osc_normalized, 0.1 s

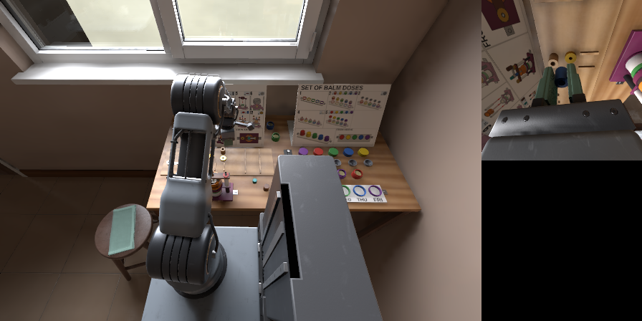R 11 -511 855, 0 0 -100, -16 99 0, 19. Base. Head -89 54. Camera -59 93 1547, 1 -58 -81, -100 -2 0

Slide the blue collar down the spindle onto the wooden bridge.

[0.028, 0.121, 0.089, 0.003, 0.001, 0.062, 0.81, 0.000, 0.000, 0.000, 0.000, 0.000]
